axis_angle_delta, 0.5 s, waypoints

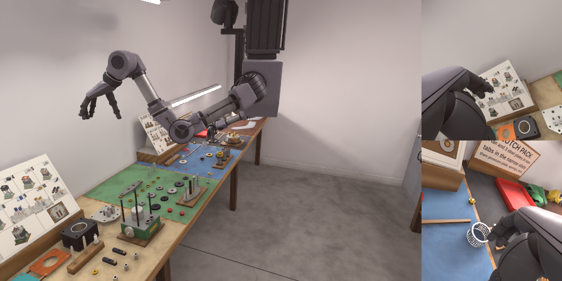R 316 -632 907, -1 1 -100, 50 -87 -2, 65, tips 15 6 125, 24 87 125, 5 87 125, -11 40 66, -27 38 59. L 592 424 1370, 0 0 -100, -100 0 0, 96, tips 15 12 123, 26 -105 124, 5 -106 125, -16 -106 122, -40 -102 103. Base. Camera 76 1305 1618, 12 -93 -35, -99 -13 0

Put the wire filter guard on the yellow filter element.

right position: 5.8 -6.5 -3.3; rotation: -0.04 -0.05 1.00 14.8; thumb: 0.0 0.0 0.0; index: 0.0 0.0 0.0; middle: 0.0 0.0 0.0; ring: 0.0 0.0 0.0; little: 0.0 0.0 0.0
left position: 0.0 0.0 0.0
base: 0.0 0.0 0.0
